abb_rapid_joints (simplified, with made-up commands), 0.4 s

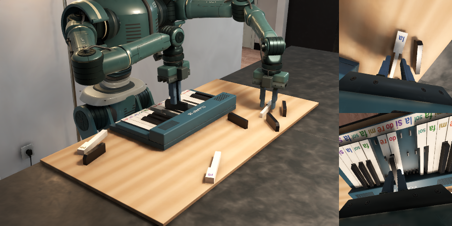R joints 80 40 -80 125 -98 96 -96, 361 -120 90, 6 1 -100, 1 100 1, 11. L joints 95 23 -111 69 -78 75 -38, 564 147 38, -1 1 -100, 99 15 -1, 28. Torso joints 437. Base. Camera 1138 -1120 587, -57 72 -40, 78 62 -1
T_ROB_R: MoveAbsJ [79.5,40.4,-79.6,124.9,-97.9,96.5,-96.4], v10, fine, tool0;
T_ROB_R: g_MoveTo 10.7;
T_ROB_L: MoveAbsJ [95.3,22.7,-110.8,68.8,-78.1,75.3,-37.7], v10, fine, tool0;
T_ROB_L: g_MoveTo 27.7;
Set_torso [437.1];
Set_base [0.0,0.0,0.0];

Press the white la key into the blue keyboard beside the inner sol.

T_ROB_R: MoveAbsJ [78.2,40.1,-80.6,123.5,-98.4,95.9,-97.4], v40, fine, tool0;
T_ROB_R: g_MoveTo 0.0;
T_ROB_L: MoveAbsJ [95.0,22.6,-110.8,68.6,-78.3,75.0,-37.7], v10, fine, tool0;
T_ROB_L: g_MoveTo 0.0;
Set_base [0.0,-0.1,0.0];
